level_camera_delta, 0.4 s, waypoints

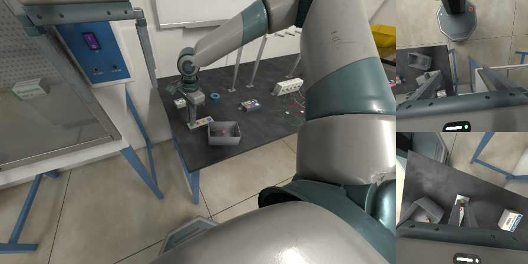R -29 430 448, 0 100 0, -57 0 82, 11. L -169 159 270, 0 100 0, -90 0 -43, 128. Camera 480, 0 75 66, 100 0 0

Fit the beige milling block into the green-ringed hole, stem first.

R500506499500500500489 L500500500500500500500
